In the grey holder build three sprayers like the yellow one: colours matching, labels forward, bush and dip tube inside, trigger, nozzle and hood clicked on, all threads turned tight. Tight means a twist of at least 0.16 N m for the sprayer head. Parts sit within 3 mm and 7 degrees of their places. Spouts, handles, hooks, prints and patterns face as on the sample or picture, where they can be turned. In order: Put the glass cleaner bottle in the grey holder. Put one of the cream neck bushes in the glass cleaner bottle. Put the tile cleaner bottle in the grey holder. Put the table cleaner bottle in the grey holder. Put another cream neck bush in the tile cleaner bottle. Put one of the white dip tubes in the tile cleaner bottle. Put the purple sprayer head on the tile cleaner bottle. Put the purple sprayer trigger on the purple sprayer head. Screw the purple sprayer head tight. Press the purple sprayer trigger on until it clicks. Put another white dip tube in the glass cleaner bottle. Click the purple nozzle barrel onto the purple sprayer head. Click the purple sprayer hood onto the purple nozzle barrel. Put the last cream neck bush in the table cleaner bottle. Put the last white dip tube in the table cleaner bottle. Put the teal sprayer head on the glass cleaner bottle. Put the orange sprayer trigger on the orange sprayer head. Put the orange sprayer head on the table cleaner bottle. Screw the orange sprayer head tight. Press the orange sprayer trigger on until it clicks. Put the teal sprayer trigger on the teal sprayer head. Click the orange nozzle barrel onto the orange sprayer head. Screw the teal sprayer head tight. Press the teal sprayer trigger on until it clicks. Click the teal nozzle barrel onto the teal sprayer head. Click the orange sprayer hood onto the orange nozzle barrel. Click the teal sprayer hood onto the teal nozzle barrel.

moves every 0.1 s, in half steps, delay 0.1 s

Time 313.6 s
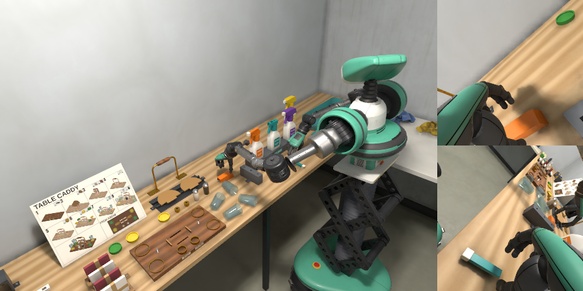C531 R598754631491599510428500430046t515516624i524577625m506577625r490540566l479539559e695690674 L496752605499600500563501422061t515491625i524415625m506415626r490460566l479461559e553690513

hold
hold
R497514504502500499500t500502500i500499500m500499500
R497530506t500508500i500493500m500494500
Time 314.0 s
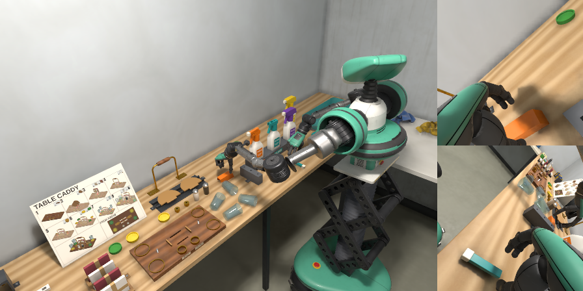C531 R598755631491599510428501430046t515516624i524577625m506577625r490540566l479539559e695691673 L497752605499600500563501422061t515491625i524415625m506415626r490460566l479461559e553690513

R497540506502498499500t500513500i500488500m500488500
R498540505t500512500i500488500m500489500
R497536504t500511500i500488500m500488500
R499528503t500501500i500498500m500499500
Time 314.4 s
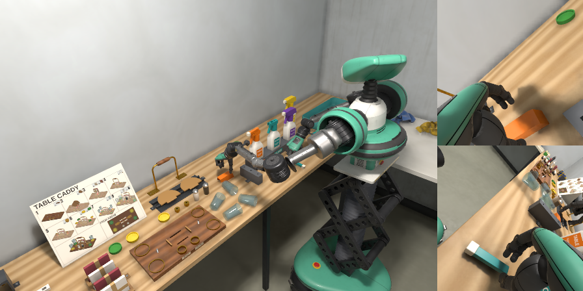C531 R598764632492599511429502429019t515530624i524564626m506564625r490540566l479539559e694694672 L497753605498600500563501422061t515491625i524415625m506415626r490460566l479461559e553690513

R498516501t501513496i499493498m500494498r500500498l500500499
Rt500502500i500496500m500496500r500501500l501500500
R500498500t500502500m500496500r500500501
Rt501505499i499497499m500498499r500500501
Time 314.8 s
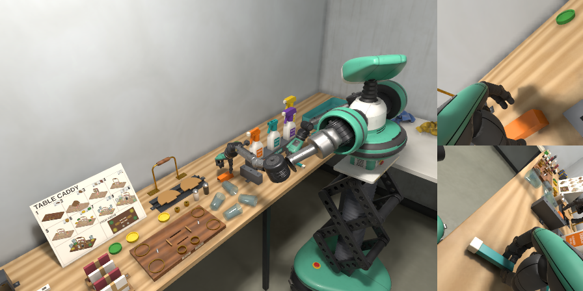C531 R597766632491599511429502429013t515532624i524560626m506560625r490540566l479539559e693695671 L497753605498600500563501422061t515491625i524415625m506415626r490460566l479461559e553690512

Rt503521492i498492496m500494496r500500497l500500498
R500500500t504533484i497487493m500488493r500500497
Ri498485493m499487493r500500497l501500497
Rt504531485i497483493m499485493r500500497l501501497
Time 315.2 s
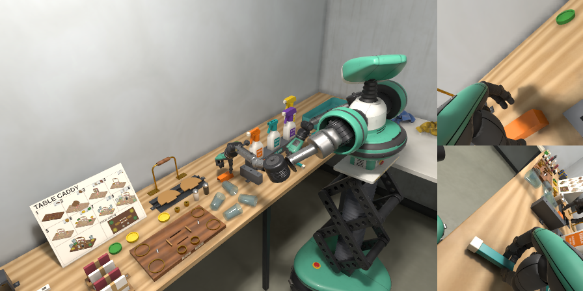C531 R597766632491599511429502429009t516537623i523560625m507561624r490540563l479539557e693695671 L497753605499600500563501422061t515491625i524415625m506415626r490460566l479461559e553690512

Rt504529486m499484493
Rr500500497l500500498
Rt504530485i498482493m499485493r500500497l500500498
hold
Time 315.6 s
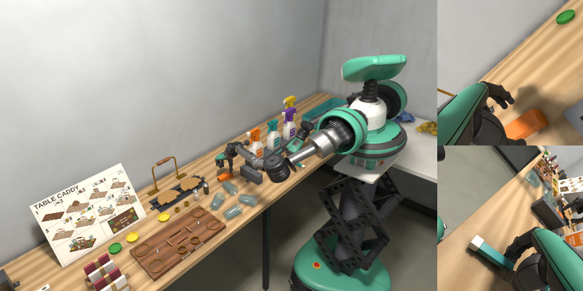C531 R597766632491599511429502429009t516536623i523560625m507560624r490540560l479539554e693695671 L497753605499600500563501422061t515491625i524415625m506415626r490460566l479461559e553690512

Rt503530485r500501497l500501498
R502498499
hold
Ri497483493r499501499l500501499
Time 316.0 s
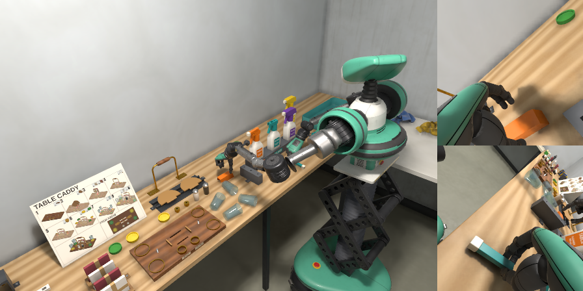C531 R597765632491599511429502429009t516536623i523560625m507560624r491541557l479540552e693695671 L497753605499600500563501422061t515491625i524415625m506415626r490460566l479461559e553690512

hold
hold
R498476501500502500500r500501499l500501499
R496450502500508500500
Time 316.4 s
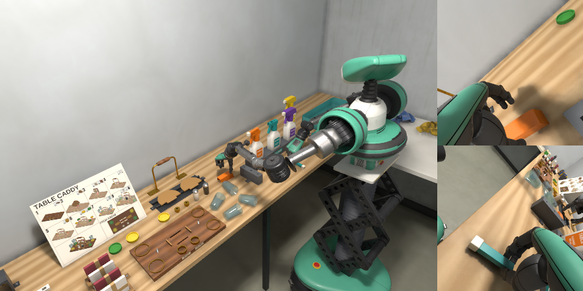C531 R597764632491599511429502430009t516536623i523560625m507560624r490542557l478541551e694694672 L497753605499600500563501422061t515491625i524415625m506415626r490460566l479461559e553690512

R490418510497524499500
R484398517496542497500e506464515
R477384526496554497500e500458516
R475380529495558498500
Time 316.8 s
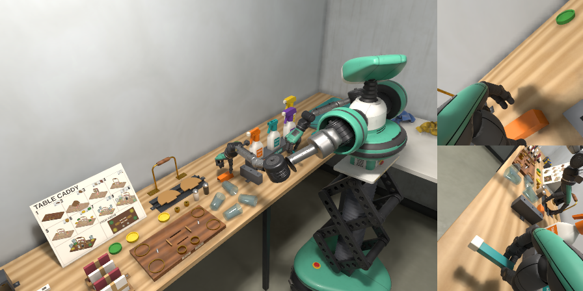C531 R594744636495599511413501451009t516536623i523560625m507560624r490542556l478542551e695687675 L497752605498600500563501422061t515491625i524415625m506415626r490460566l479461559e553690512

R475378529495560498500
R476376531495560498500
R476378531496560500500
R474382532496562500500e460452506
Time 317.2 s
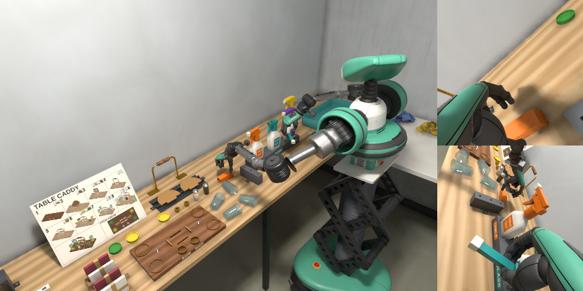C531 R590718642499600508400500493009t516536623i523560625m507560624r490542556l478542551e691680676 L497753605499600500563501422061t515491625i524415625m506415626r490460566l479461559e553690513

R471398538496564500500e451452501
R466420546496566500500e448462496
R459452551494568501500e448474492
R457476555495568503500
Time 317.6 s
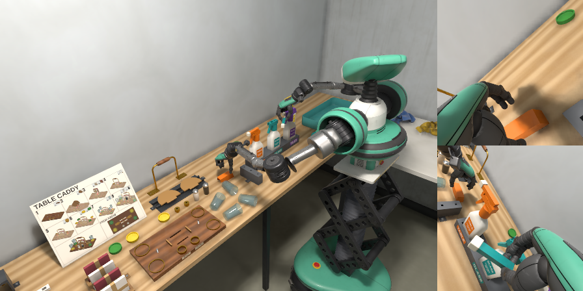C531 R581700653501600502411500545009t516536623i523560625m507560624r490542556l478542551e680671676 L497752605498600500563501422061t515491625i524415625m506415626r490460566l479461559e553690512

R458500557496564502500
R460512553497560504500
R468516542499546503500t502530485r500501500
R479514529499530503500
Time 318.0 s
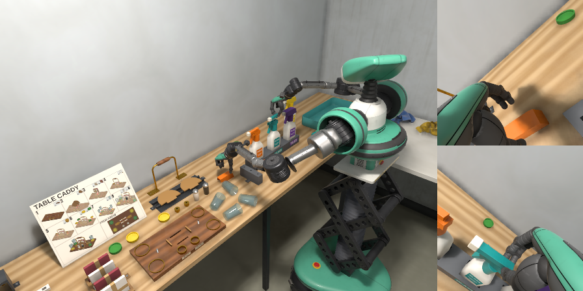C531 R574702663500600500434500575009t515536623i523560625m507560624r490543556l478542551e670671673 L496753605499600500563501422061t515491625i524415625m506415626r490460566l479461559e553690512

R490508515501516502500
hold
hold
hold
